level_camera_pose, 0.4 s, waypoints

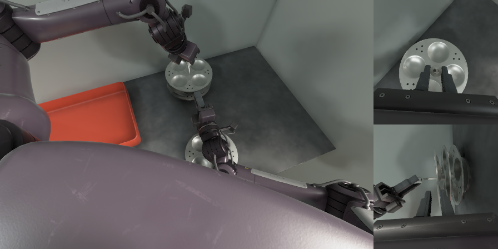R 39 511 361, -24 3 97, 1 100 -3, 17. L 6 447 481, 28 86 41, 83 0 -56, 21. Base. Camera 1368, 0 90 44, 100 0 0
R510628340476503597501600497017 L502612370528586541583500444021 B500500500

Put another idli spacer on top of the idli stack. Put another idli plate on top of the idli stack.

R510628338476503597501600497017 L501612370528587542583500444000 B499501500
